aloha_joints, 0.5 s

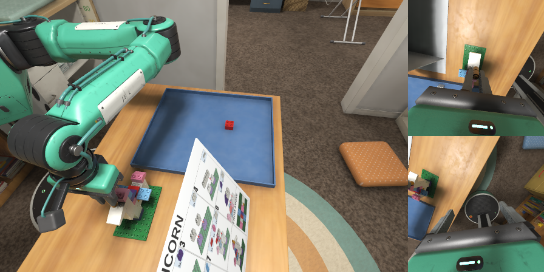R joints 113 16 -88 95 -67 97 -99, 498 10 1102, 0 0 -100, 0 -100 0, 110. L joints 96 51 -90 99 96 -95 11, 588 279 961, -2 1 -100, -61 -79 0, 14. Torso joints 543. Base. Camera 865 385 1398, -57 29 -77, 49 87 -3
[1.683, 0.887, -1.568, 1.728, 1.669, -1.664, 0.187, 0.13, 1.979, 0.276, -1.534, 1.659, -1.162, 1.687, -1.728, 1.00, 0.543, 0.000, 0.000, 0.000]

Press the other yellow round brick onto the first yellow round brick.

[1.670, 0.891, -1.572, 1.730, 1.659, -1.651, 0.184, 0.00, 1.979, 0.275, -1.534, 1.657, -1.162, 1.687, -1.729, 1.00, 0.543, 0.000, 0.000, 0.000]
